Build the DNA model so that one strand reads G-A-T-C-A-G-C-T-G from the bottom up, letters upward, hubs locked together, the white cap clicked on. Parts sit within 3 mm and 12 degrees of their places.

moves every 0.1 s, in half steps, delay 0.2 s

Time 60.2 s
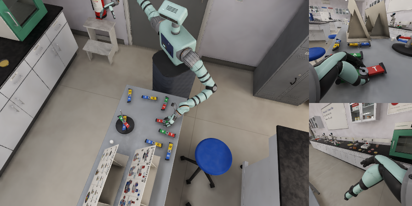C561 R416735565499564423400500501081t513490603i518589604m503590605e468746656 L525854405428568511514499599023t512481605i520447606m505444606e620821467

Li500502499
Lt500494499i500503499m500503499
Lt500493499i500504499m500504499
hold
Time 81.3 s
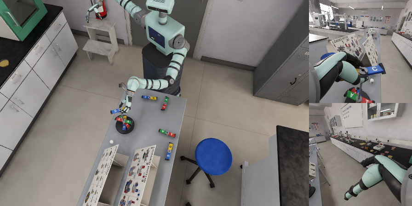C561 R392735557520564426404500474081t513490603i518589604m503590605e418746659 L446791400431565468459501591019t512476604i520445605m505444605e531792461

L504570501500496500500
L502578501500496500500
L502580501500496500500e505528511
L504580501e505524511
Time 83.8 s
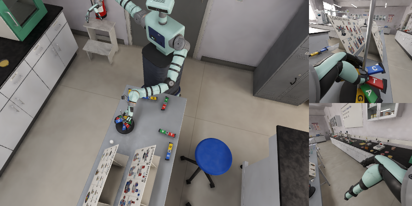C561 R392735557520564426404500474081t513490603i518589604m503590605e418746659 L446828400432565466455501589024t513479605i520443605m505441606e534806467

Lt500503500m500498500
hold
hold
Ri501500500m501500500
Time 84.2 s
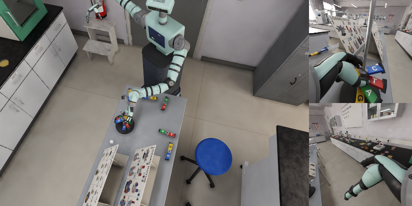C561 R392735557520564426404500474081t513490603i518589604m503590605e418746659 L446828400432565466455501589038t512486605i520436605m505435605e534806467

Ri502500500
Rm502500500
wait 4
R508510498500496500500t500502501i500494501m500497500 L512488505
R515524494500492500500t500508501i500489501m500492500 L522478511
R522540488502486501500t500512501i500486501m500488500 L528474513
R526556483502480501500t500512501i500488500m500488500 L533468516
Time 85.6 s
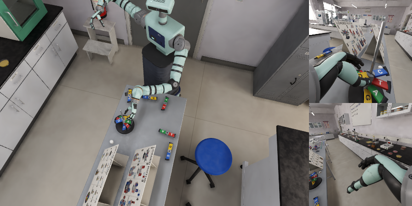C561 R398749553531565431409500459058t513503606i520572605m505576605e416753659 L454821404432565466456501590038t513486605i520436605m505435605e542808466

R537566467503464503500t500499500m500499500e482506478 L561442552501520498500e572494491
R534560464503464503500t500511500i500493499m500495499e468534465 L560442554502524499500e575486493
R531556463502464501500t500502500i500499500m500498500 L560438554502526499500e577478492
R532554458502462501500t500504500 L559438553502528499500e579470494
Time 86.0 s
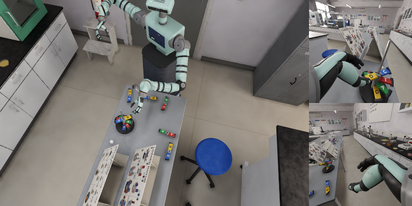C561 R406766545547567443423500436046t513508605i520566605m505567605e414755657 L466810413429565473465501594037t513486605i520436605m505435605e557808464

R532548456503464503500t500505499i500499500m500498500 L561436550501532498500
R533542454501464504500t500502500i500501500m500501500 L560434548502532499500
R535538451501464504500t500502500 L562434548502532501500
R534536450501464504500m500501500 L563438550501534502500
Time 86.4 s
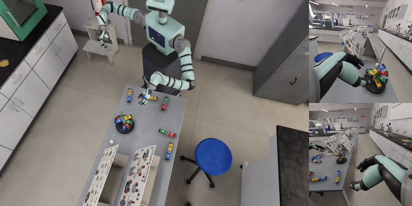C561 R414778537560569460444500417039t513512605i520564605m505564605e405770645 L479797425426566488485501599037t513486605i520436605m505435605e575802462

R534536450501464504500 L563440551501532502500
R533538452501464504500 L561444552502530501500e569472525
R529542455501466504500 L554452546502524501500
R528548457499466504500 L546460540501518502500
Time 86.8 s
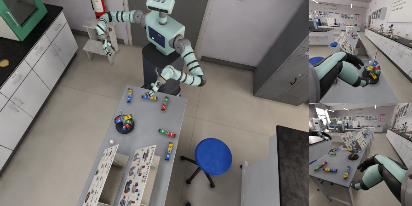C561 R421788526567571479470500405038t513514605i520564605m505565605e400782627 L493784436424565506509501600037t513486605i520436605m505435605e593792465

R527552460499464504500 L535470530501514502500
R525556462499464504500 L524478521502510501500
R526560464499466504500 L512486513
R525564469499466504500 L504494507500502500500
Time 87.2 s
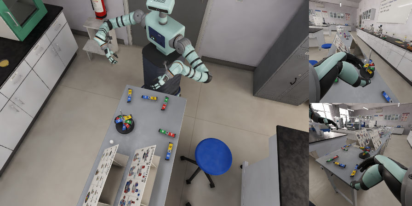C561 R427799516568573498497500400038t513514605i520564605m505565605e401790610 L503776445425564517523501597037t513486605i520436605m505435605e603789470

R523570471499466504500
R524574473499466504500
R521570478499470504500 L501496502
R518562481499476502500
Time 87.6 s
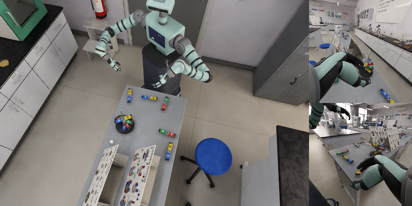C561 R433814509564575516525500403038t513514605i520564605m505565605e405797595 L504774447426564519525500597037t513486605i520436605m505435605e604789471

R513548488499484502500
R509534494499490502500
R504516499499494502500
hold
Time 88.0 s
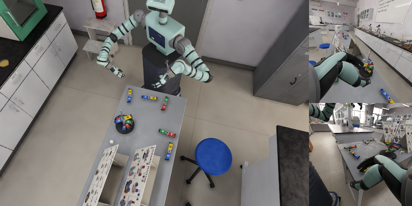C561 R436828505559576528543500410038t513514605i520564605m505565605e411802585 L504774446426564519525500597037t513486605i520436605m505435605e604789471

hold
hold
hold
R499498502 L499496504
R497498503 L497496505
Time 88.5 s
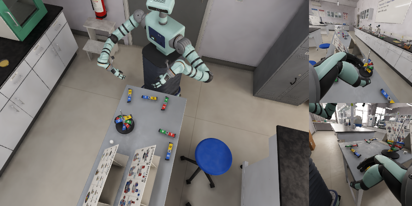C561 R437831504558576529545500411038t513514605i520564605m505565605e412802583 L504774446426564519525500597037t513486605i520436605m505435605e604789471

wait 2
L501496504
hold
B501500503
B502502510
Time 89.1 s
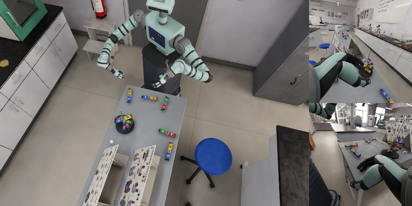C561 R436831504558576529545500411038t513514605i520564605m505565605e412802583 L504774447426564519525500597037t513486605i520436605m505435605e604789471

B504504521
B506506533
B509507543
B511509552
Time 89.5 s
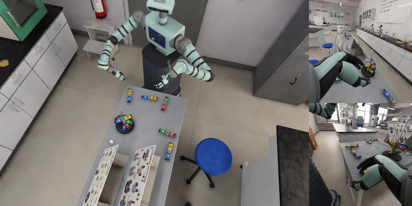C561 R440831499556576532549500413038t513514605i520564605m505565605e412802578 L510774445425564516521500598037t513486605i520436605m505435605e607789472

R501498502 B512511561
B513512568
B514513572
B514514575
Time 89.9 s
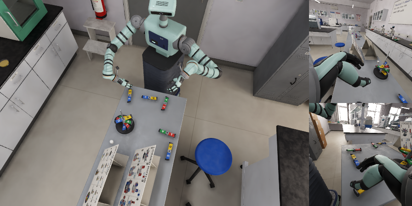C561 R455831479550576541563500422038t513514605i520564605m505565605e414802554 L533774437423564503504500600037t513486605i520436605m505435605e623789480

B514514577
B515514577
B515514575
B514513571
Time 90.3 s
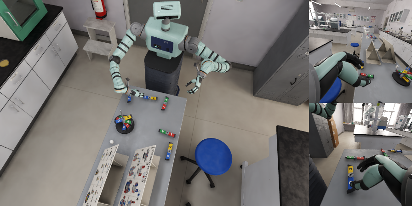C561 R480831456539576551579500439038t513514605i520564605m505565605e422802521 L566774434425564485481500598037t513486605i520436605m505435605e643789497

B512512565
B511511558
B510509550
B508507541
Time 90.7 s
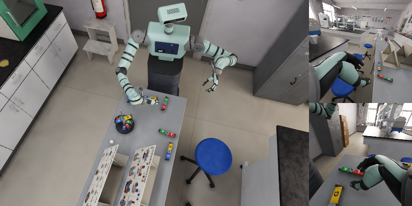C561 R508831441528576558590500457038t513514605i520564605m505565605e438802492 L596775437429564470461500592037t513486605i520436605m505435605e659789516

B506505530
B504503519
hold
hold
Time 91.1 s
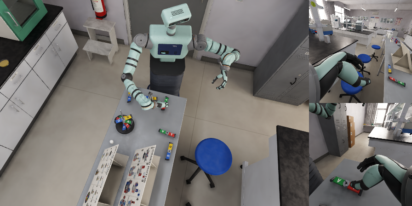C561 R523831436521576561595500468038t513514605i520564605m505565605e450802476 L612775442433564462450500587037t513486605i520436605m505435605e666789528

hold
hold
hold
R501510502
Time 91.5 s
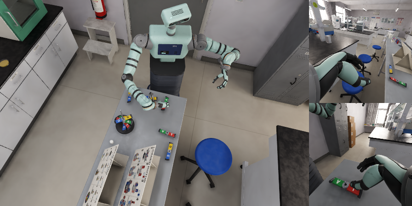C561 R524831436521576561595500468038t513514605i520564605m505565605e451802475 L612774443434564461450500586037t513486605i520436605m505435605e666789530

R500522506
R501532510
R501540510
R501538512
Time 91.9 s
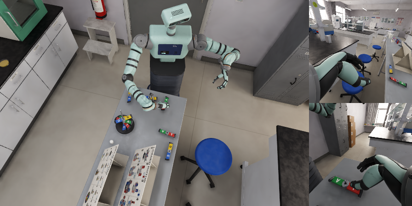C561 R524834436521576561595500468038t513514605i520564605m505565605e452804475 L613774442434564461450500587037t513486605i520436605m505435605e666789530

R501528510
R500518508
R500510506
R500506506
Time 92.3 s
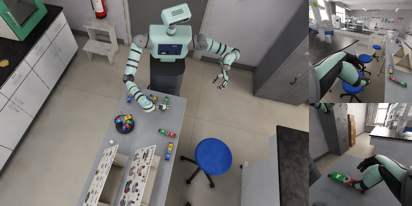C561 R525842438521576561595500468038t513514605i520564605m505565605e453808478 L612774442434564461450500587037t513486605i520436605m505435605e666789530

R499502504
hold
R499498502
hold
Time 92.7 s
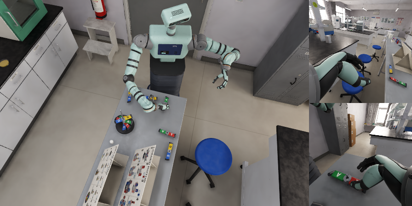C561 R525844439521576561595500468038t513514605i520564605m505565605e453809478 L612774442434564461450500587037t513486605i520436605m505435605e666789530

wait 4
R501496502
hold
hold
hold
R499506513
R502518522500498500500
R503526528
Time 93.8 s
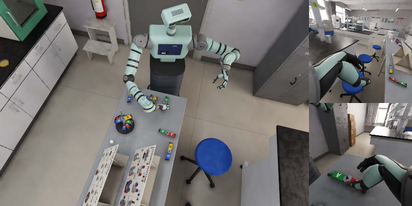C561 R525844439521576561595500468038t513514605i520564605m505565605e453809478 L612774442434564461450500587037t513486605i520436605m505435605e666789530

R506530531t500503500i500497500m500497500
R506530530t500505500i500495500m500495500
R504524524t500505500
R502514514t500505500i500495500m500495500
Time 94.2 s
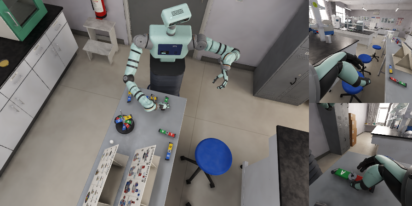C561 R527850444520576561595500469037t513514605i520564605m505564605e452813482 L612774442434564461450500587037t513486605i520436605m505435605e666789530

R500506508t500505500i500495500m500495500
Ri500495500m500495500
R499498502t500505500i500495500m500495500
Rt499500500i500495500m500501500
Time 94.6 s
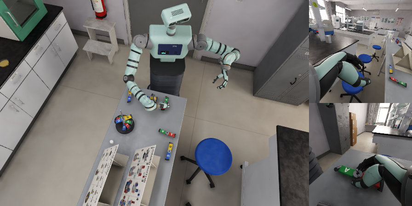C561 R528854448520576561595500469024t513521605i520557605m505557605e452816484 L612774442434564461450500587037t513486605i520436605m505435605e666789530

Rt500502500i500499500m500499500
Rt500506498i500498499m500497499
Rt501511497i500497498m500495498
R499494502t501509498i500497499m500496499
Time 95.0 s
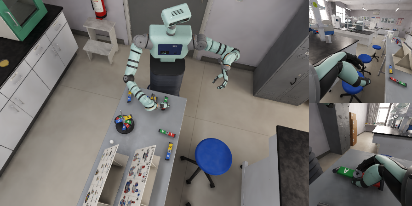C561 R528854448520576561595500469022t513521605i520554606m505556605e452816484 L612774442434564461450500587037t513486605i520436605m505435605e666789530

R499484502i499496499
R495472503500502500500m500496499
R479466506500508500500
R463466508500516500500
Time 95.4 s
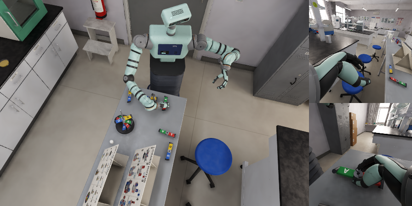C561 R528853448520576561595500469019t513523604i520554605m506556605e452815484 L612774442434564461450500587037t513486605i520436605m505435605e666789530

R444468509500524500500
R431470512499530498500t501509498m499495498
R427470513499532498500t501510498i500495499m499494498
R424472512500534500500t501511497
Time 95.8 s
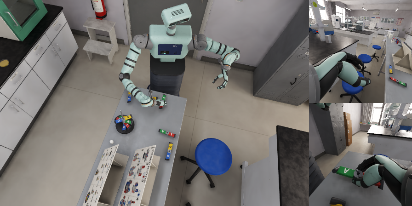C561 R520846449527577558591501458019t513523604i520554605m506556605e441814488 L612774442434564461450500587037t513486605i520436605m505435605e666789530

R426472511502536499500
R429474513502534499500
R429476515500534500500
R431476512500536500500
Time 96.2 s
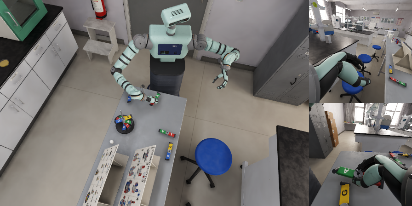C561 R505840451541577549576500435018t513523604i520554605m505555605e424811502 L612774442434564461450500587037t513486605i520436605m505435605e666789530

R432478510500536500500e455476566
R434480509500536500500e462476566
R434484509500536500500
R436486507500536500500
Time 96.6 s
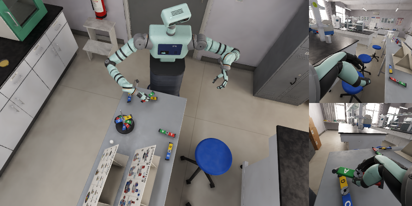C561 R490835452553577535556500417018t513524604i520554605m505555605e412805516 L612774442434564461450500587037t513486605i520436605m505435605e666789530

R436488502500536500500
R436490500500536500500
R438494500500536500500
R440496499501536502500
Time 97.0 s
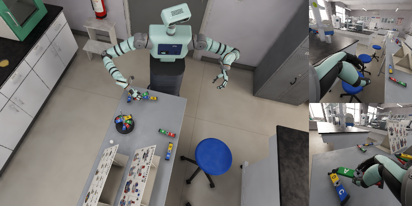C561 R475832453560577519530500405018t513524604i520554605m505555605e405798530 L612774442434564461450500587037t513486605i520436605m505435605e666789529

R439498497501536502500e492480539
R440500493500536500500
R440504491500536500500
R440506491501538502500
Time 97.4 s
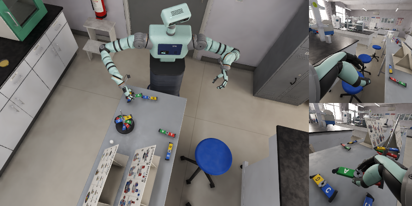C561 R460832451563578500500500400018t513524604i520554605m505555605e401791542 L612774442434564461450500587037t513486605i520436605m505435605e666789529

R442508491501538502500
R443510488501536502500
R444512486501536502500
R444512484501538502500
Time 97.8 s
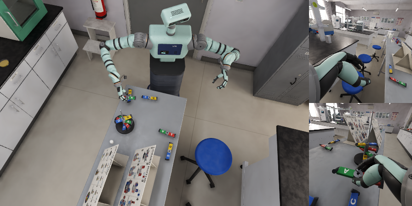C561 R448833449561578485475500403018t513524604i520554605m505555605e401791547 L612774442434564461450500587037t513486605i520436605m505435605e666789529

R445516481501538502500e523558510
R445516481499538502500e526560505
R445514481501538502500
R443508482500538500500
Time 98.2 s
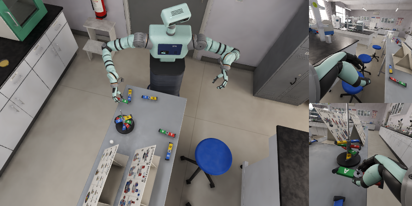C561 R436836444554578469450501413018t513524604i520554605m505555605e405799550 L612774442434564461450500587037t513486605i520436605m505435605e666789529

R442502484501538502500
R442496484501538502500
R441488487501538502500
R441482489501538502500
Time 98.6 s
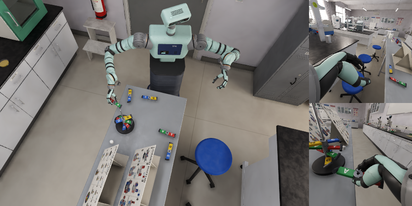C561 R423838440543579456428500431018t513524604i520554605m505555605e409807549 L612774442434564461450500587037t513486605i520436605m505435605e666789529

R442474491501538502500i498494498
R444470492501538502500
R445464494500538500500
R445460494502538499500
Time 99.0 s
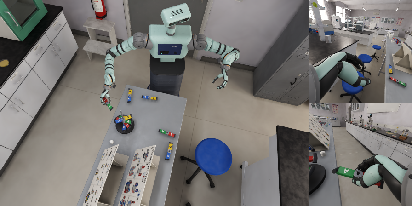C561 R409835437529579446411500454018t513524604i520554605m505555605e411811546 L612774442434564461450500587037t513486605i520436605m505435605e666789529

R445456496502538501500
R446452498502538501500
R446448498501538502500
R448444497501538502500e497484451
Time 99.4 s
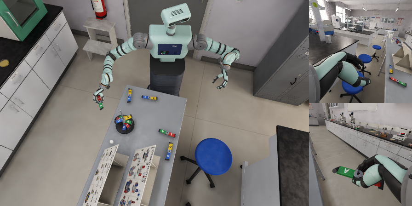C561 R396827435512579440402500480018t513523604i519553605m505555605e411812539 L612774442434564461450500587037t513486605i520436605m505435605e666789529

R448440499502538499500
R447438502502536499500
R445434502502536501500
R445428502502538501500
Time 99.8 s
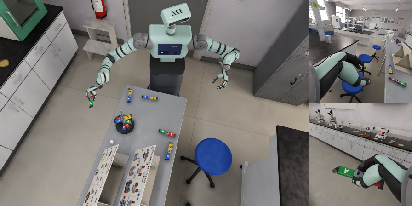C561 R383815435495580440400501509018t513523604i519553605m505555605e410809529 L612774442434564461450500587037t513486605i520436605m505435605e666789529

R443424503502538499500
R441420505502538499500e500452436
R443416505501536502500
R444414507501532502500
